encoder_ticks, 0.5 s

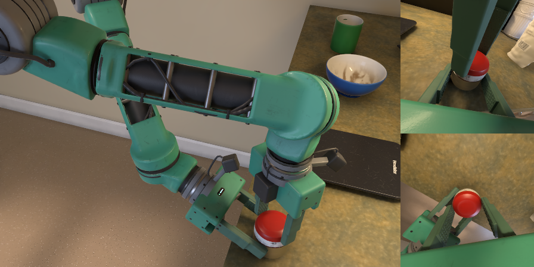R joints -13 18 39 26 149 101 110, 562 -106 57, -1 0 -100, 79 -61 -1, 59. L joints -43 11 16 37 77 38 97, 560 -105 18, 93 -12 -35, -13 -99 0, 61. Torso joints 596. Base. Camera 591 -531 593, -27 71 -64, 93 37 1
1901,2257,2495,2340,3746,3192,3296,59,1560,2169,2231,2471,2929,2481,3156,61,596,0,0,2048

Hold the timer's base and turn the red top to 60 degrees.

1901,2262,2491,2337,3747,3191,3295,72,1559,2170,2230,2470,2929,2482,3157,78,596,0,0,2048
